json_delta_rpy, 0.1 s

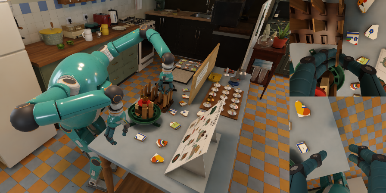R 375 -356 185, 1 0 -100, -52 -86 0, 45, tips 0 -32 145, 12 31 147, -12 31 147. L 520 122 157, 0 0 -100, 96 -28 0, 0, tips 0 9 145, 12 -9 147, -12 -9 147. Base. Camera 622 -883 803, -19 80 -57, 97 24 1

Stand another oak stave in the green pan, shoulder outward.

{"left": {"position": {"x": -4.5, "y": -16.3, "z": 15.1}, "rotation": {"roll": 0.1, "pitch": 0.6, "yaw": 0.0}, "index": {"index_x": 0.0, "index_y": 1.2, "index_z": -0.2}, "middle": {"middle_x": 0.0, "middle_y": 1.2, "middle_z": -0.2}}}
